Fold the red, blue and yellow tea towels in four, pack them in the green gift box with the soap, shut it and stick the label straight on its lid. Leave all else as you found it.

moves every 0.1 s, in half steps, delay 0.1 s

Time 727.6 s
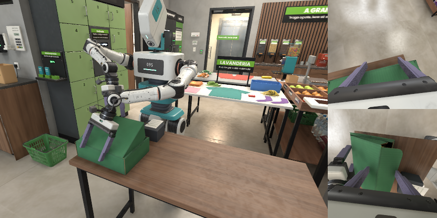C522 R439601467512594468542524588092e386513545 L420623418461588471416480551114e516557464

R498514494488500507500
R496512495487500505500
R496510495487500505497e508486501
R496508495488500507494
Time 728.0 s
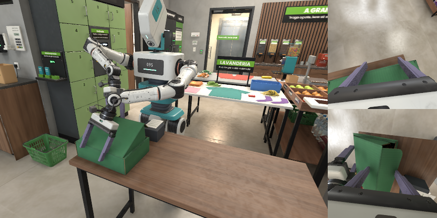C522 R438604467508591459540534585094e387511545 L420623418461588471416480551114e516557464

R499504496488500507500
R499502496489500506491
R498500494489500506500
R497500492488500507495
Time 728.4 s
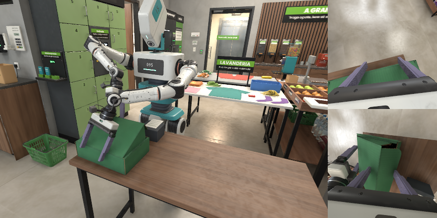C522 R438605466504587452539543581086e389509545 L420623418461588471416480551114e516557464

R497498492485500507500
R496494495487500505495
R496494495488500507500e503498498
R497494492488500507497
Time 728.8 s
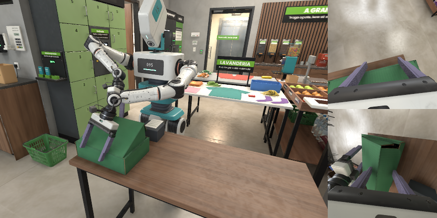C522 R438604466501583444537551577076e389509545 L420623418461588471416480551114e516557464

R497496492487500505500
R495496491487502505496
R495496491489502506500
R495496491489500506500
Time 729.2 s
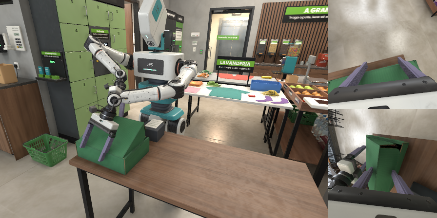C522 R437603465497578437535560572070e389510544 L420623418461588471416480551114e516557464

hold
hold
hold
R495502494497502502497
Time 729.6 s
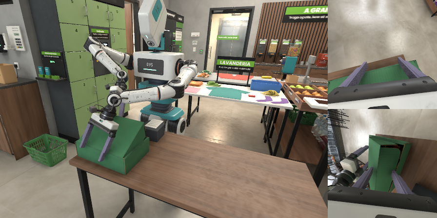C522 R437603464496575434533564570070e388511544 L420623418461588471416480551114e516557464

R493504491492502503494
R494504489491500505500e502508493
R493504491491500505489
R494504492494502505500
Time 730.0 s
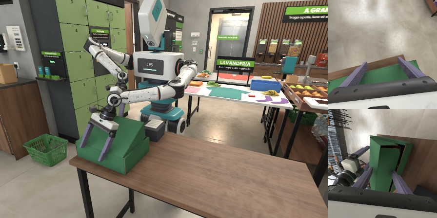C522 R437603463494572431532567567070e388512543 L420623418461588471416480551114e516557464

R495506494494502505496
R495508494492500503500
R496508495492500503497
R496510498
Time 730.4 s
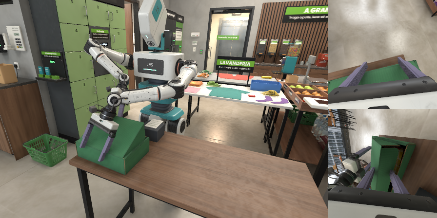C522 R437604462493568427530571563054e388515542 L420623418461588471416480551114e516557464

R497512500495502504496
R497514500495502504500
R498514501497500502497
R498514501497500502500
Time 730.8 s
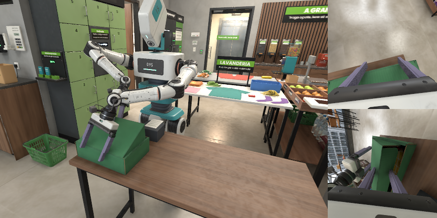C522 R437606463491565425529574561048e388518540 L420623418461588471416480551114e516557464

R498514501
R498514501498500501500
R498512501498500501500
R497508500
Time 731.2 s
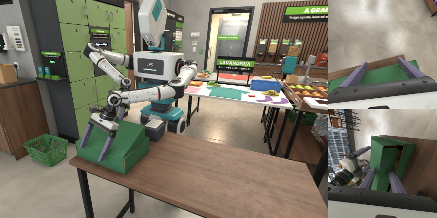C522 R437609464491564423528576559048e388521539 L420623418461588471416480551114e516557464

hold
hold
R497506500506502498500
R497508502515502493500
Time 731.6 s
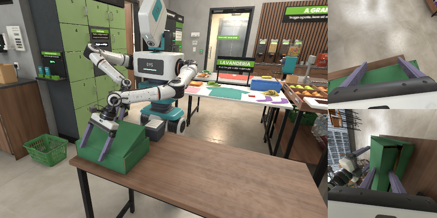C522 R437609464491563423528576559048e388521539 L420623418461588471416480551114e516557464

R498508504521502491504
R499508506524502492500
R499508506521500491509e508472507
R499508506517500492500
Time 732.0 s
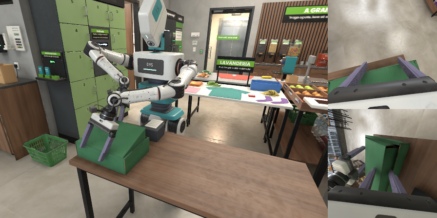C522 R438610465494574433533565568048e388517541 L420623418461588471416480551114e516557464

R503510508515500493504
R506510508515500493500
R505510506511500494500
R504510505
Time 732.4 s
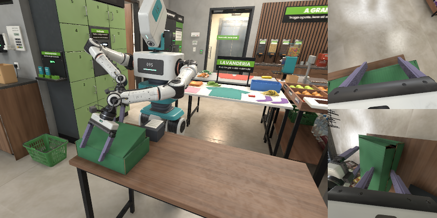C522 R438612467498581442536555576062e390513542 L420623418461588471416480551114e516557464

R504512505
R502514503498500501504
R500512503
R500512503
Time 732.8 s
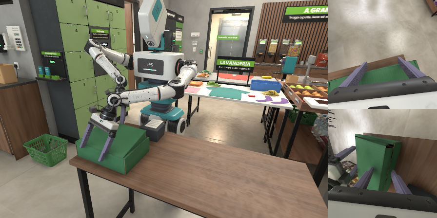C522 R439615467499582443536554576066e389515541 L420623418462588471416480551114e516557464

R501512504500500500500
R501512502498500501500
R501512502
R501512502497500500500
